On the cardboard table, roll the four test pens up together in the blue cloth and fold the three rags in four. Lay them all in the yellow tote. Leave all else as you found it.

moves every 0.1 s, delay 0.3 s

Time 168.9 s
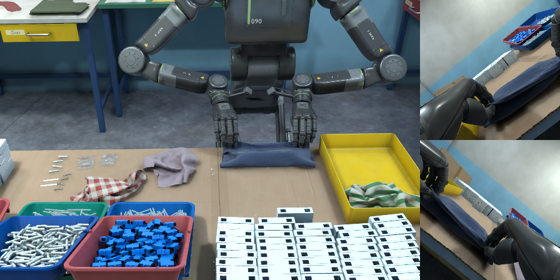C532 R514692554509584446513446417000t515543623i521554625m504553624r487549622l473552609e431647617 L565690550493584446511554583000t516454621i521441625m504443624r488445622l472443609e649652606

hold
hold
R500500500504500501500t502514495i499491497 L501500500504500500500
R499500501508500502500t501507497i500496498m500501500r500504500l499504501 L501500501508500499500t500499499i500505498m500499500r500497500l500498500
R499500501510501502500t501495500i500504500m500507501r500511500l499509501 L501500502510500499500t499509502i500499500m500495501r500493500l500493500
R499501502510501502500t500487501i500509500m500510501r500509499l500511500 L501501502510500499500t499515503i500495501m500493502r500491500
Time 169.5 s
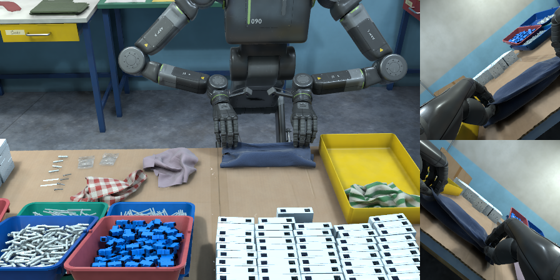C532 R514692553508586449513449415000t515543624i521555626m504553624r487550622l473552609e431647617 L565690550493586449511552585000t516455621i521441625m504443624r488445622l472443609e649652605

R500501502509500502500t500486501i500509500m500509500r500511500 L501501502510500499500t499516503i500493501r500493500l500493500
R500500502509500502500t500495501i500502500m500501500r500503500l501503500 L501500502510500499500t500508502i500497501m500498501r500497500
R500500502509500501500t500495500i500504500m500503500r500506501l500506500 L500500503509500499500t500508500i500494500m500495500r500494500l500493500
R500500502510500501500t500492500i500508500m500508500r500509500l500510500 L500499503509500499500t500510500i500490500m500490500r500489500l500489500e499495491
R500500502510500502500t500487500i500513500m500513500r500511500l500514500 L500500503510500499500t500511500i500489500m500489500r500489500l500489500
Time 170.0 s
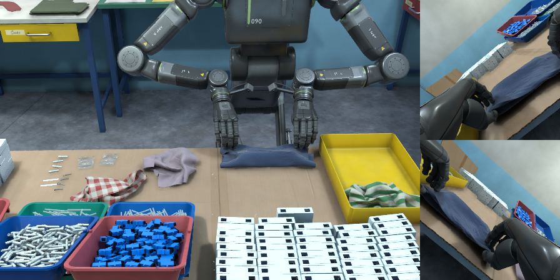C532 R513693555505593463514462408018t515531624i521563625m504563625r487562621l472563609e431645614 L566691551495593463512537592020t515470625i521436626m504436626r488436622l472435609e649650603

R500499502510500502500r500510500 L501499503510500499500t500507500
R500500502510500502500 L500500504510500499500
R500500502509500502500 L500499504510500499500
R500501503509500501500e502495490 L500499504510500499500
R500500503509500501500t500498500i500502500m500502500r500502500l500502500 L501500504509500499500t500502500i500499500m500499500r500499500l500498500
